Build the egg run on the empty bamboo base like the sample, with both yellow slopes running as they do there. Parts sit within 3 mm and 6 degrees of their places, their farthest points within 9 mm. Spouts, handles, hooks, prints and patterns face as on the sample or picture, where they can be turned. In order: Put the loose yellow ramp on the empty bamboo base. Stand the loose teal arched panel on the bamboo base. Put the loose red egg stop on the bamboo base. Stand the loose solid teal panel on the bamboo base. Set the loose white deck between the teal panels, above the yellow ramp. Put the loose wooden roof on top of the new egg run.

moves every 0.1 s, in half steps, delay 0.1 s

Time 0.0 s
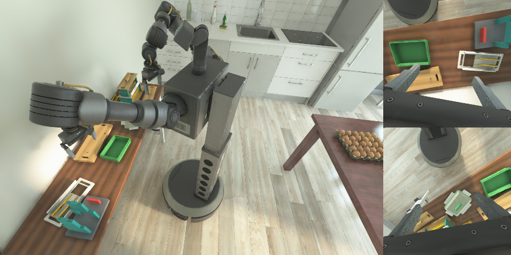C546 R455649468500600500452500413110e472569528 L386671376500600500451500413110e422571335

hold
R500496500 L500496500
R500488500e500488500 L500488500e500488500
R500476500e500474500 L500474500e500474500
R502462500e498460500 L500460500e498460500
R502452500e500452500 L502450500e500452500
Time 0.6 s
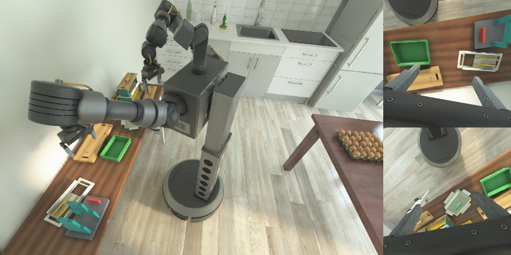C546 R455647468500600500452500413110e472567528 L386668376500600500451500413110e423568335

R502440500e504446500 L502440500e504446500
R500442500e504446500 L502442500e506446501
R500446502e502450500 L500446500e502450500
R500452502e500452500 L500452500e500452500
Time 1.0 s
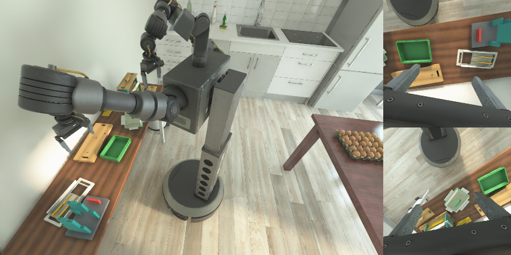C546 R455636468500600500452500413110e473557528 L386658376500600500451500413110e423559335

R500452500e500452500 L500452500e500452500
R500452500e500452500 L500452500e500452500
R502452500e500452500 L500452500e500452500
R502450500e500450500 L500450502e500452500
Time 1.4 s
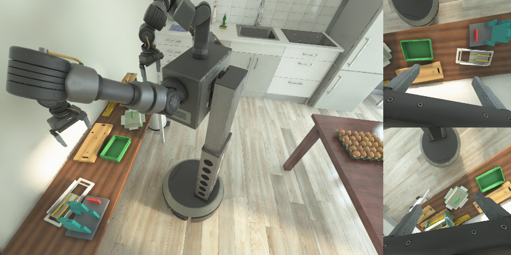C546 R455627468500600500452500413110e473548528 L386649376500600500451500413110e423550335

R502452500e500452500 L502452502e500452500
R500452500e500452500 L500452500e500452500
R500454500e498454500 L500456500e498454500
R500452500e500452500 L500452500e500452500
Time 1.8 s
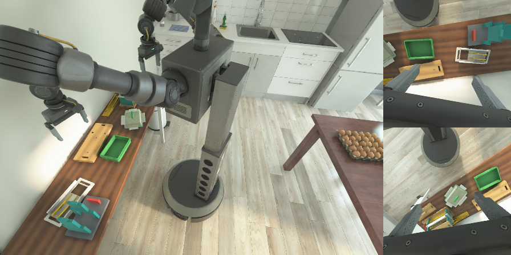C546 R455618468500600500452500413110e473539528 L386639376500600500451500413110e423540335

R500454500e500454500 L502454500e500452500
R500454500e500454500 L500452500e500452500
R502458500e498456500 L502456500e498456500
R500464500e494460501 L500464500e494460499
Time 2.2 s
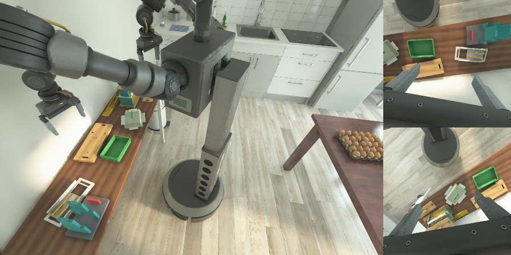C546 R455609468500600500452500413110e473530528 L386631376500600500451500413110e423532335

R500476502e494472501 L500476500e494470499
hold
hold
hold
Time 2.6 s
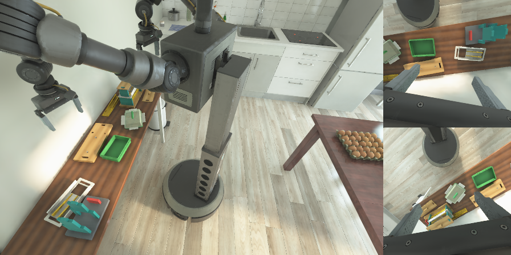C546 R455604469500600500452500413110e472524528 L386626376500600500451500413110e422526335

hold
hold
hold
B500500502
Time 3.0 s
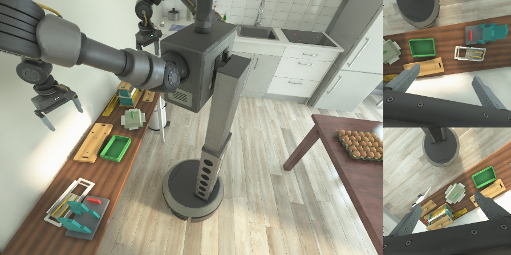C546 R455604469500600500452500413110e472524528 L386626376500600500451500413110e422526335

B500500507
B499500516
B498500525
R502498496 L502500496 B498500533
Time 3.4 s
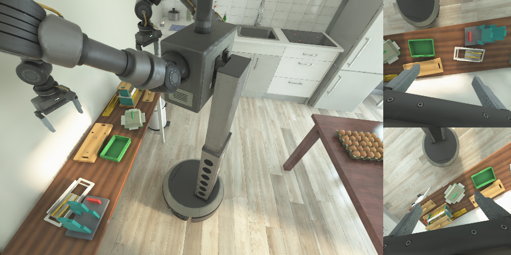C546 R455604468500600500453500412110e470524527 L387626374500600500453500412110e424526333

R503498494 B498500539
B497500547
B497500553
L502498500 B496500559
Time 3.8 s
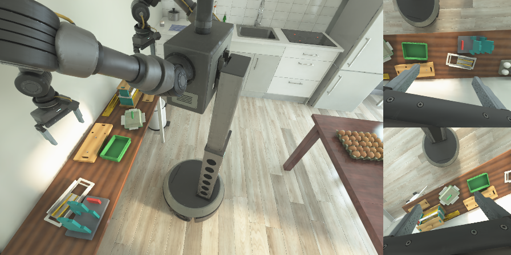C546 R453604458500600500463500407110e461524520 L396626358500600500463500407110e437526321

L502498498 B496500565
B495500571
B496500576
B495500579
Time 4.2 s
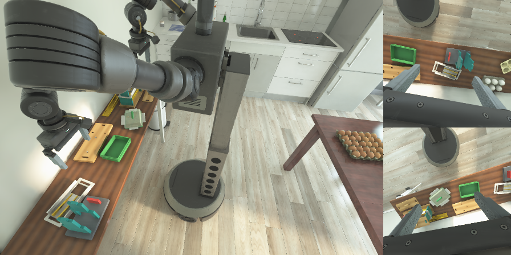C546 R451604444500600500481500402110e448524505 L414626335500600500481500402110e461526306

R502500498 B495500581
R500500500 B495500584
L504498502 B495500587
B494500588
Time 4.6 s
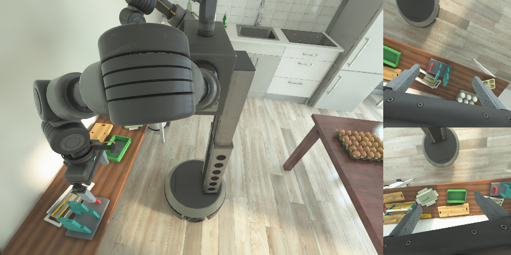C546 R453604425500600500504500400110e436524484 L442626310500600500504500400110e495526294

B494500590
B495500590
B495500588
B495500585
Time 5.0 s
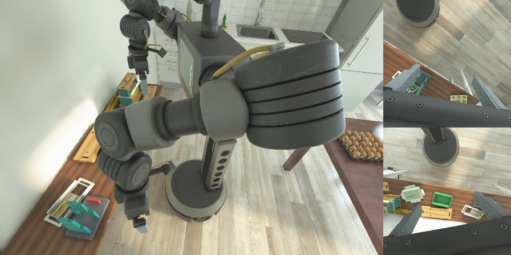C546 R460604406500600500529500404110e429524459 L479626292500600500529500404110e534526289

B494500583
B495500579
L500498502 B495500576
B496500570
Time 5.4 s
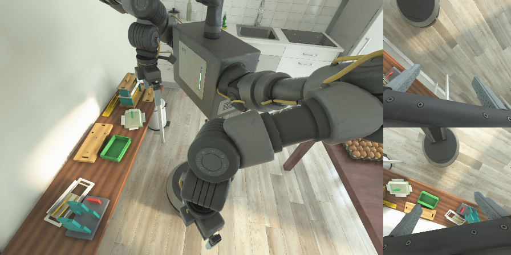C546 R470604390500600500551500414110e428524434 L516626284500600500551500414110e570526294

B496500565
B496500558
L496500502 B496500552
B497500545
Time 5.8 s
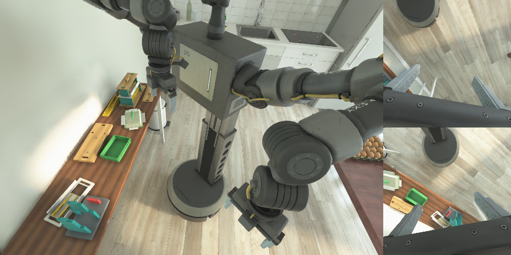C546 R482604379500600500566500425110e431524415 L546626284500600500566500425110e597526304

L498498502 B498500538
R498500502 B498500531
B498500523
L496500500 B499500514
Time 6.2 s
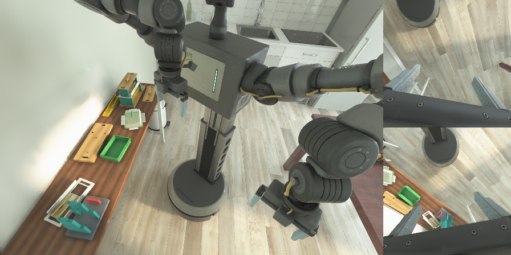C546 R489604374500600500574500433110e435524404 L564626286500600500574500433110e612526313

hold
R496500502
R496500502
hold
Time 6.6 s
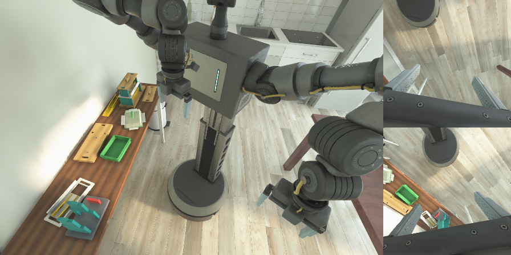C546 R491604373500600500576500435110e436524401 L568626287500600500576500435110e616526315

hold
hold
R487504513500512500460e488492515
R465512524500526500460e472484533
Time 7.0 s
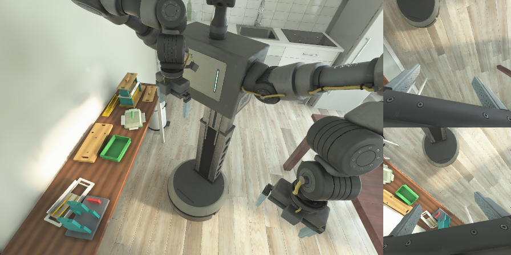C546 R491604374500600500576500435110e435524402 L568626287500600500576500435110e615526314

R437530544500546500460e452482551
R417546558500560500469e432502553
R406564566500568500500e414528549
R403576564500568500500e409552541
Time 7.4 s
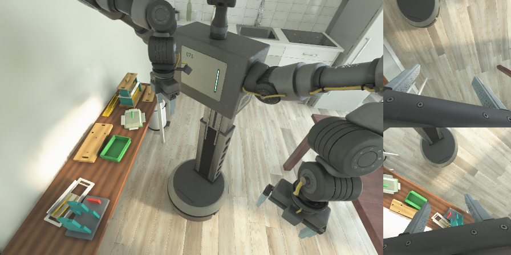C546 R481609380500600500557500418067e428522409 L568626287500600500576500435110e615526314

R403588558500566500500e409564539
R408592554500564500500e414570537
R410596553500560500500
R412596551500556500500e427572544
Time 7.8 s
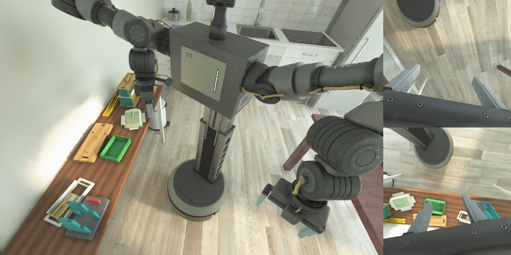C546 R463625392500600500516500401062e411534417 L567626287500600500576500435110e615526314

R414600551500554500500e443552548
R414600549500554500500e448554553
R414600549500554502500e439574560
R414600551500554502500
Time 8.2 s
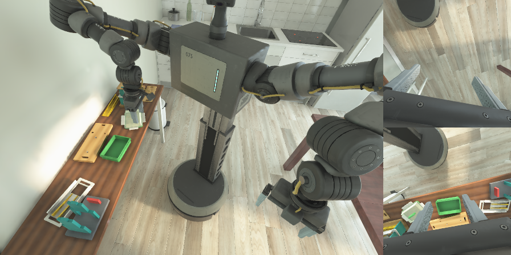C546 R446644401501600500480500402062e398545426 L567625287500600500576500435110e615526314

R412600553500552502500
R412598555500550500500
R411596559500552500500
R411592563500552500500
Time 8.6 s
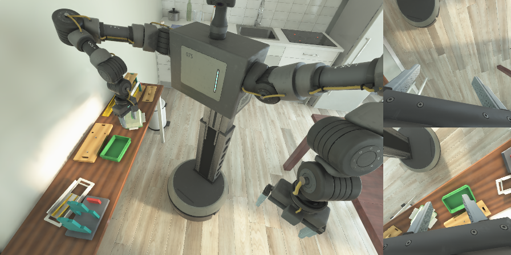C546 R430663411500600500448500415062e387564442 L567626287500600500576500435110e615526314

R412586567500552502500
R412582571500550502500e490574632
R409574577500550502500
R408566585500550500500
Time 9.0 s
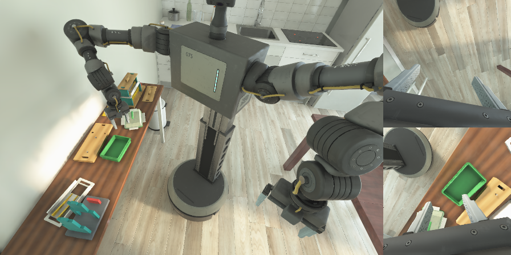C546 R413680423500600500422501437062e382579465 L567626287500600500576500435110e615526314

R410552593500550500500
R411540601500548502500
R414518607500544502500
R420498612498540502500
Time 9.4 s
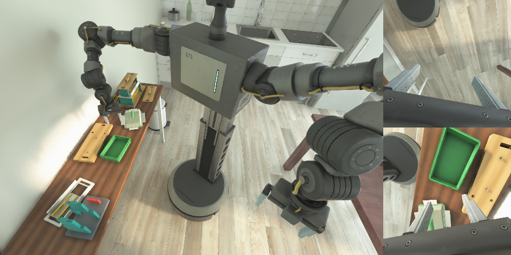C546 R396691440501600501406501465062e385586489 L567625287500600500576500435110e615526315

R427478617500536500500
R433464620500532502500
R441450618500526502500
R447444617500522500500
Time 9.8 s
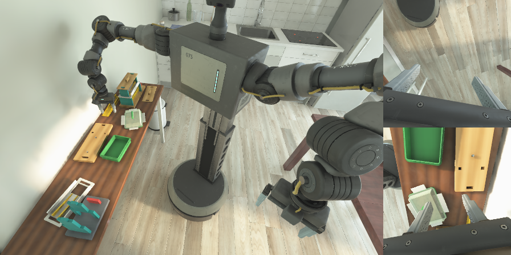C546 R382688462500600500401500489062e394584511 L567626287500600500576500435110e615526315

R453440618500520500500
R455438616502518500500
R459440622502516500500
R461448623502512500500e549490551
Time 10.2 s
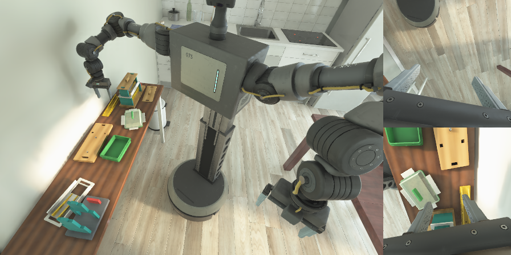C546 R372677485500600499400500503062e406584529 L567626287500600500576500435110e615526315

R464466629500510500500e540476538 Le498498498
R464486631502510500500e529464527
R468524625502508500500
R472560608
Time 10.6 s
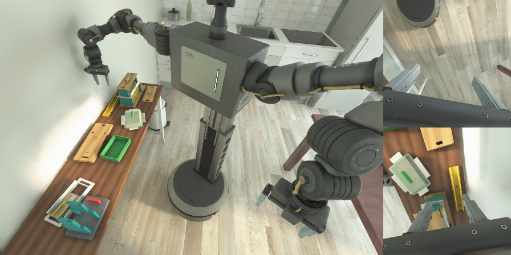C546 R365670509500600499401501511062e414580537 L567625287500600500576500435110e615526314

R481598582502502500500
R486622559
R492636539
R493634525500500502500
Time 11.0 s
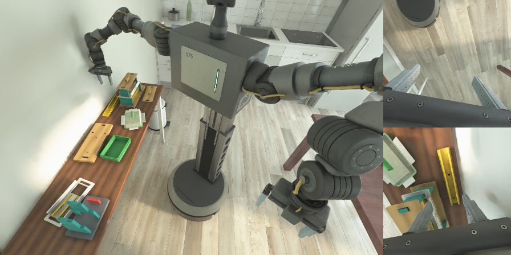C546 R361685526501600500401501514062e411581535 L567625287500600500576500435110e615526314

R497630514
R499622506e453570429
R502602500e470570442
R506580499
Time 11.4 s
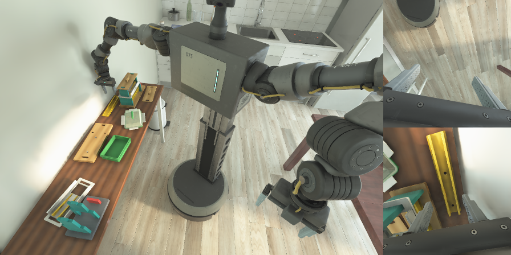C546 R360708530500600500401500514062e401590522 L567626287500600500576500435110e615526314

R506550497
R500518498
hold
hold
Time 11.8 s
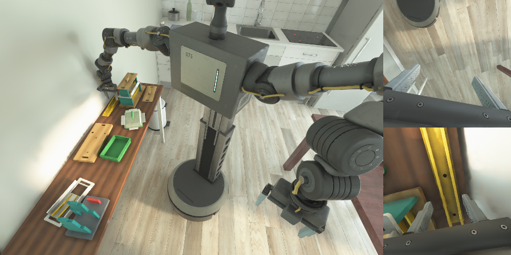C546 R361719530500600500401500514062e399598517 L567625287500600500576500435110e615526314

hold
hold
R496510500
R492522499
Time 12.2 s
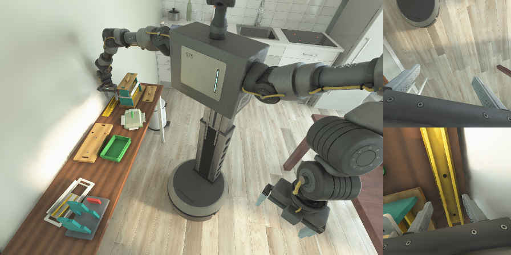C546 R361719530500600500401500514062e399598516 L567626287500600500576500435110e615526314

R494536499
R496542500
R500538500
R500528500500500500460
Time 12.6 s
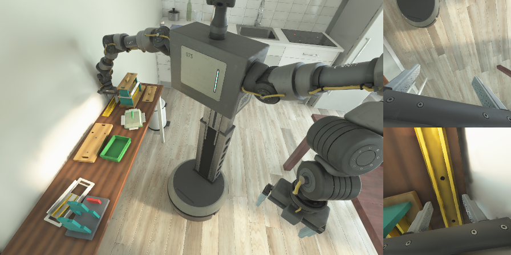C546 R359726530500600500401500514062e398605513 L567626287500600500576500435110e615526314

R500516500500500500460
R500508500500500500460
R500502498500500502460
R500502500500500502490
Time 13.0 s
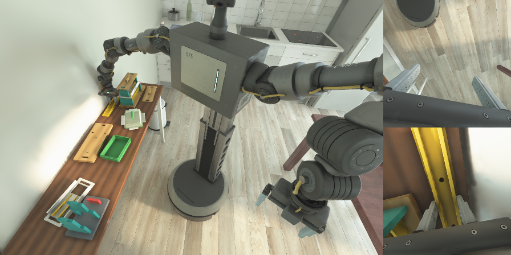C546 R360729530500600500401500514039e399610511 L567626287500600500576500435110e615526314

R500502500500500500490
R500502500500500500490
hold
hold
hold
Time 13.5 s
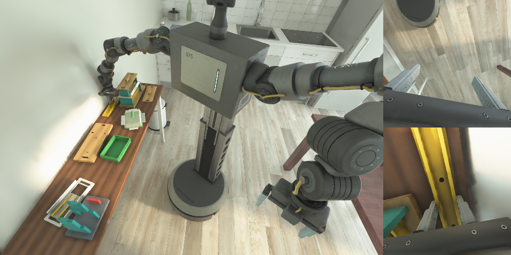C546 R360729530500600500401500514039e399609511 L567626287500600500576500435110e615526314

R500486500
R500468500
R498438502
R500412498
R502386496
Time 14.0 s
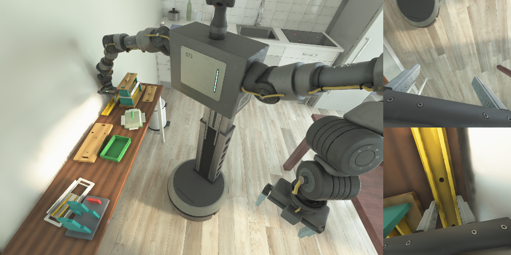C546 R359724530500600500401500514039e398603514 L567625287500600500576500435110e615526314

R507372489
R508374485
R506382481
R504408480500502498500
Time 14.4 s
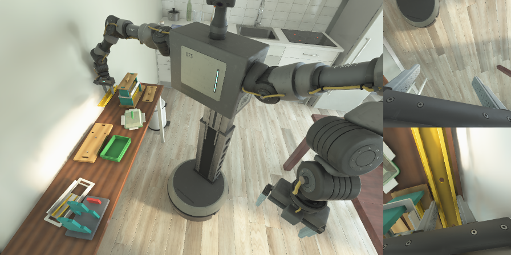C546 R360701528499600500401499514039e404585527 L567626287500600500576500435110e615526314

R504436482
R501468488
hold
hold
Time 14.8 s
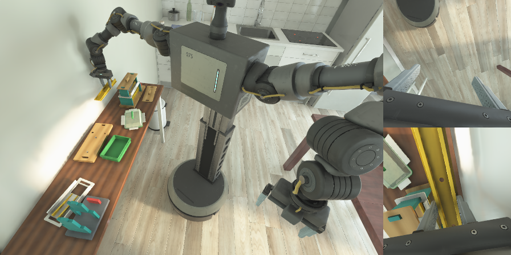C546 R361688525500600500401500514039e409580533 L567626287500600500576500435110e615526314

hold
hold
R502478498
R505456490500502500500
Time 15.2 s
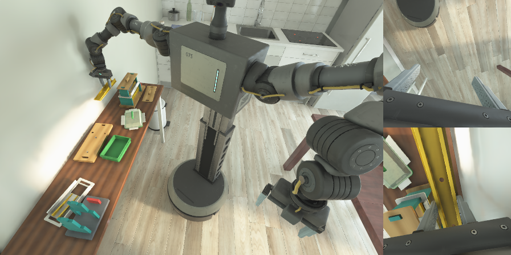C546 R361688525500600500401500514039e409580533 L567625287500600500576500435110e615526314

R512430467498508500500
R523422436498514500500
R534436405500524500500
R543460380500532500500
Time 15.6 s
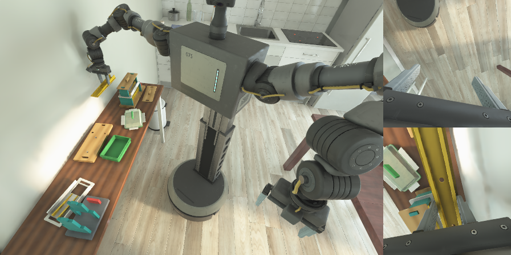C546 R363675518500600500402500521039e413576536 L567625287500600500576500435110e615526314

R551490367500542498500
R553508361498550498500
R555520363498564500500
R554524369498574500500
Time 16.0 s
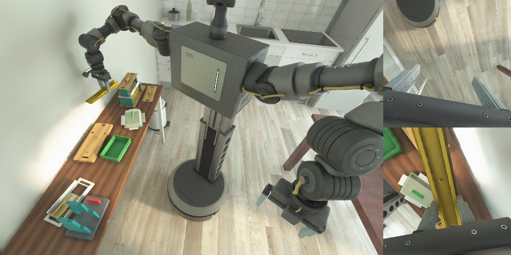C546 R373673493500600500412500547039e411577534 L567626287500600500576500435110e615526314

R555526377500588500500
R550526387500598498500
R541526402500604500500
R527526414498604500500
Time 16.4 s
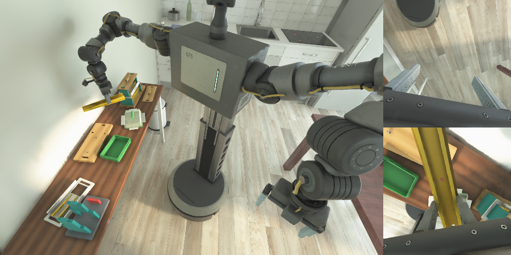C546 R382678470500600500452500588039e401583523 L567626287500600500576500435110e615526314

R514526425498602500500
R501526430498602500500e465524434
R489528432500602500500
R475530431500604500500
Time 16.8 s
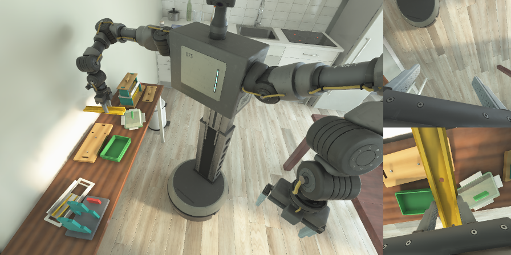C546 R385683456500600500517500599039e394588512 L567625287500600500576500435110e615526314

R461536429500604500500
R450540426500604500500
R438548425500602500500
R429556426500602502500
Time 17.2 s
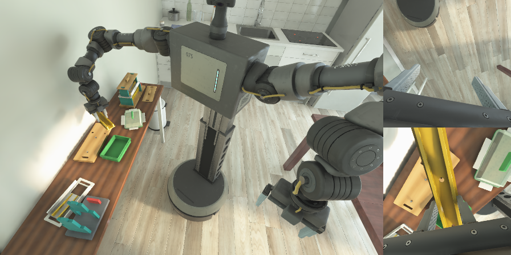C546 R377690442501600500575499566039e389594497 L567626287500600500576500435110e615526314

R424572425500598502500e487548398
R425586432500590502500
R436596443500570502500
R452598461500550502500
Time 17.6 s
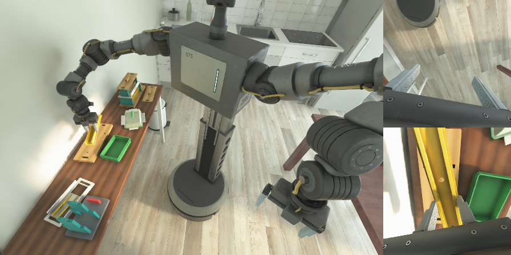C546 R363705429501600500599499510039e386603479 L567626287500600500576500435110e615526314

R472582479500528502500
R488556495
R498528502
hold
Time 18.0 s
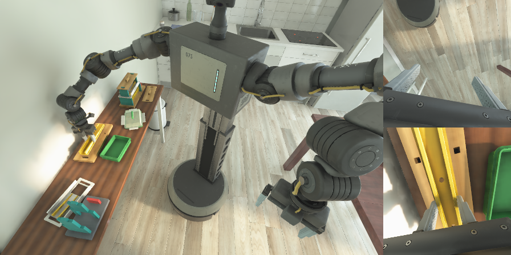C546 R358719424500600500600500493039e388614465 L567626287500600500576500435110e615526314

hold
hold
hold
R500502500
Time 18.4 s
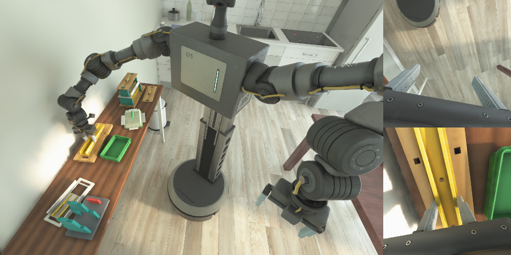C546 R359719425500600500600500493039e389615465 L567626287500600500576500435110e615526314

R500504502498500500500
R502506504
R502506504
R502508500
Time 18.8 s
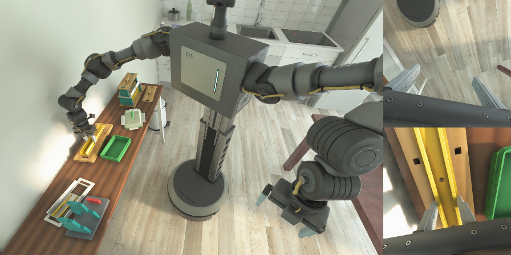C546 R359720425500600499600500493039e389615465 L567626287500600500576500435110e615526314

R500510500
R500510500500500502500
R500512500
R500512500
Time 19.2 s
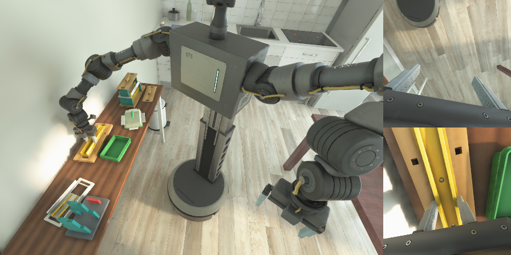C546 R359722425500600499600500493039e389616465 L567626287500600500576500435110e615526314

R500512500
R500512500
R500514500
R500518500
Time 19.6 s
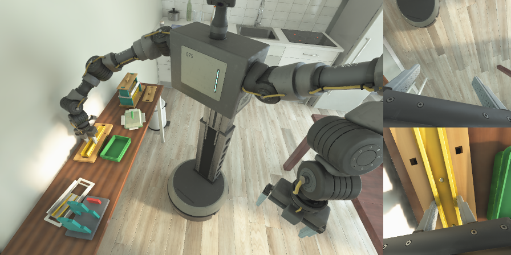C546 R359724425500600499600500493039e390617464 L568626287500600500576500435110e615526314

R498500500500500500500
R500500500
hold
hold
